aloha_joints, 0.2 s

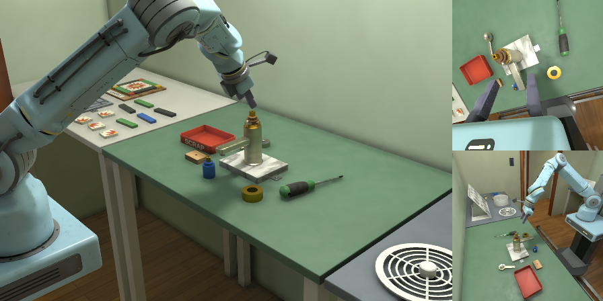R joints 42 50 63 100 -89 51 -127, 670 -30 233, 48 -1 -88, -20 -98 -10, 50. Torso joints 587. Base. Camera -192 -950 680, 59 70 -42, 75 -66 -4
[0.733, 0.877, 1.105, 1.737, -1.555, 0.884, -2.215, 0.69, 0.587, 0.000, 0.000, 0.000]

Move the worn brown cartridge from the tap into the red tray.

[0.631, 0.913, 1.047, 1.705, -1.737, 0.807, -2.118, 0.69, 0.588, 0.000, 0.000, 0.000]
